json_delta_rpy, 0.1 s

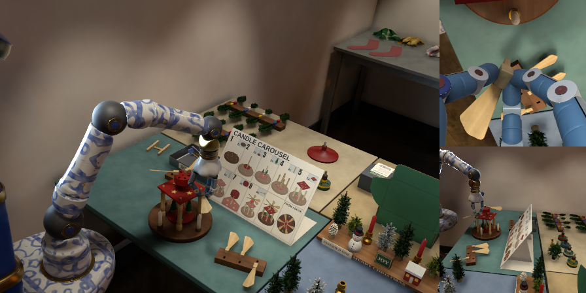R 496 -173 958, 2 0 -100, 75 -66 2, 7, tips 0 -23 146, 6 2 147, -5 2 147. Base. Camera -565 -992 1937, 69 51 -51, 63 -77 9

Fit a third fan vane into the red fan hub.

{"arm": {"position": {"x": 4.2, "y": 18.1, "z": 12.8}, "rotation": {"roll": -0.1, "pitch": 0.1, "yaw": 3.3}}}
